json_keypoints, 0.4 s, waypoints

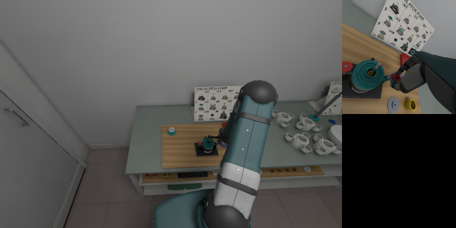R 483 -256 910, 0 0 -100, 84 -54 0, 10, tips 15 30 124, 15 66 125, 7 45 63. Camera 19 158 1739, 67 -12 -73, -18 -98 0
{"arm": {"points": [483.6, -256.6, 1030.2, 470.5, -248.3, 910.2, 495.8, -264.6, 910.1], "thumb": [15.4, 29.9, 123.9], "index": [15.3, 65.5, 125.2], "middle": [6.8, 44.6, 63.2]}}

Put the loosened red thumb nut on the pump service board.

{"arm": {"points": [412.5, -253.7, 1000.2, 404.5, -247.5, 880.2, 420.4, -259.7, 880.2], "thumb": [16.2, 39.6, 121.3], "index": [16.4, 56.5, 122.9], "middle": [6.9, 44.6, 63.2]}}
